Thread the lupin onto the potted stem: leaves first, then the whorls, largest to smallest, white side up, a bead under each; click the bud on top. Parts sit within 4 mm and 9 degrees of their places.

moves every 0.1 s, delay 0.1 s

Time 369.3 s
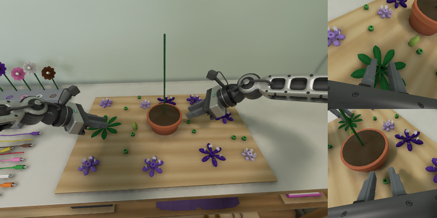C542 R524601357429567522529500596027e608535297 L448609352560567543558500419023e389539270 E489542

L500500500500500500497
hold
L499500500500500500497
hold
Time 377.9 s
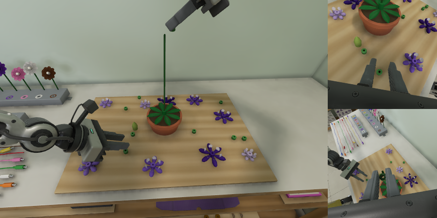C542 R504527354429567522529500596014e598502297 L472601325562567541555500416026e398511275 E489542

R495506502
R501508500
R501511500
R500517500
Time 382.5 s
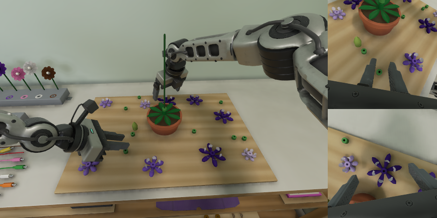C542 R504602387482595525582500558105e555527318 L472601325562567541555500416026e398511275 E489542

R501523501500500500496
R500525501
R499519500500501500497
R499512499
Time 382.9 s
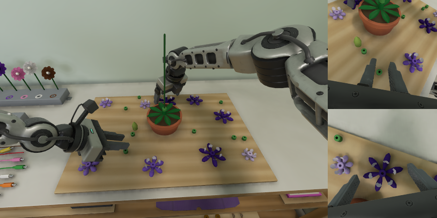C542 R505609388482595525582500558101e553532318 L472601325562567541555500416026e398511275 E489542

R500505500500500500497
R501501501
R500500500500500500497
hold
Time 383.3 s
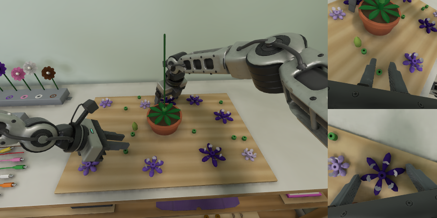C542 R504612388482595525582500557095e552534319 L472601325562567541555500416026e398511275 E489542

R500500500500500500497
R500498500
R501487500
R505474499
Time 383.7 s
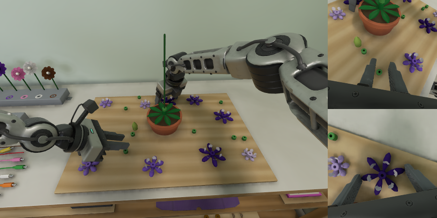C542 R504612387482595525582500557090e553534319 L472601325562567541555500416026e398511275 E489542

R520470494500500500497
R535474487500499500496e544474496
R544482482500498500500e553479491
R545492477500496500500e553486487
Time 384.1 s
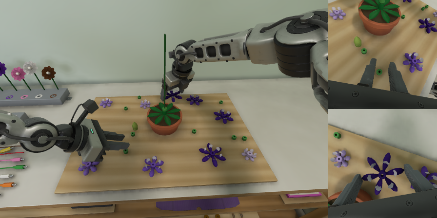C542 R513601385482595525582500557087e564524318 L472601325562567541555500416026e398511275 E489542

R539506470499494500500e551497484
R531516465499493500500e545505484
R523522468500494500500e536512486
R517524476500495500500e526516489
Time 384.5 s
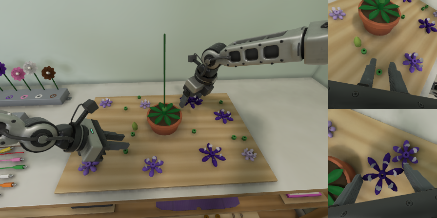C542 R529602373480595524577500564086e586521311 L472601325562567541555500416026e398511275 E489542

R512522486499496500500e514514494
R507516493499497500500e505508498
R503509498
R501505499500500500519
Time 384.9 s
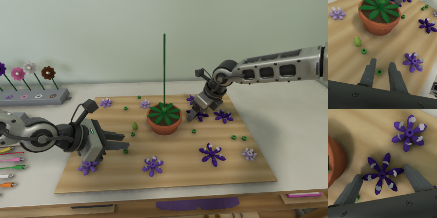C542 R535611365479595522573500568087e593526308 L472601325562567541555500416026e398511275 E489542

hold
hold
hold
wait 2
R500496501503500502500
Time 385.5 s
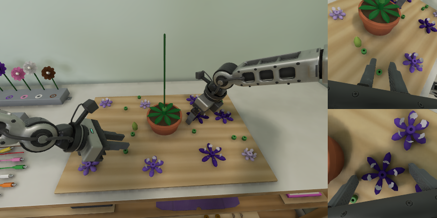C542 R535612365479595522573500568106e593527308 L472601325562567541555500416026e398511275 E489542

R500491500505500504500
R501489500508500507500
R501490500510500510500
R500490499511500511500
